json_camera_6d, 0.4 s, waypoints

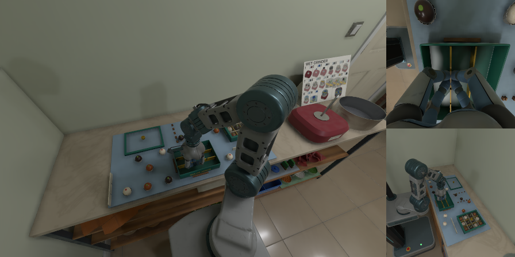R -4 166 752, -1 69 73, 46 -64 61, 3, tips 0 -11 156, 11 0 157, 0 11 156, -11 0 157. Base. Camera 704, 0 -69 -73
{"arm": {"position": [-0.004, 0.166, 0.752], "rotation": [-0.889, -0.338, 0.308, 0.457, -0.644, 0.613], "gripper": 0.003, "thumb": [0.000, -0.011, 0.156], "index": [0.011, 0.000, 0.157], "middle": [0.000, 0.011, 0.156], "ring": [-0.011, 0.000, 0.157]}, "base": [0.000, 0.000, 0.000]}

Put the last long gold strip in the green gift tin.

{"arm": {"position": [-0.004, 0.169, 0.755], "rotation": [-0.889, -0.339, 0.307, 0.457, -0.645, 0.613], "gripper": 0.000, "thumb": [0.000, 0.005, 0.147], "index": [-0.017, -0.002, 0.137], "middle": [0.000, -0.015, 0.138], "ring": [0.016, -0.002, 0.138]}, "base": [0.000, 0.000, 0.000]}
